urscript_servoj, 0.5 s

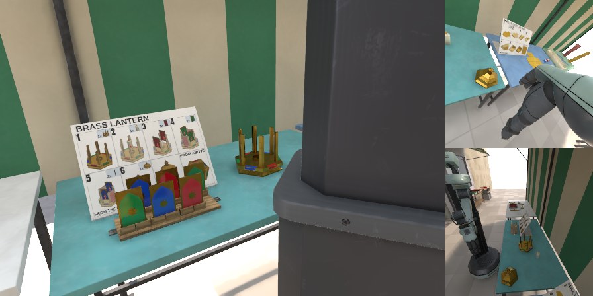R joints 19 24 126 13 -115 -10, 585 -113 1118, 0 0 -100, 100 0 0, 115, tips 19 -13 148, 27 125 149, 5 126 150, -16 126 145. Torso joints 709. Base. Camera -358 80 1240, 85 41 -33, 41 -91 -6
servoj([0.3333, 0.4271, 2.2017, 0.2192, -2.0009, -0.1761])
rq_move(0)
set_thumb([0.019, -0.013, 0.148])
set_index([0.027, 0.125, 0.149])
set_middle([0.005, 0.126, 0.150])
set_ring([-0.016, 0.126, 0.145])
set_torso([0.709])
set_base([0.000, 0.000, 0.0000])

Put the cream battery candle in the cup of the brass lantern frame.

servoj([0.3279, 0.4266, 2.2045, 0.2146, -2.0020, -0.1742])
set_base([0.061, 0.002, 0.0681])
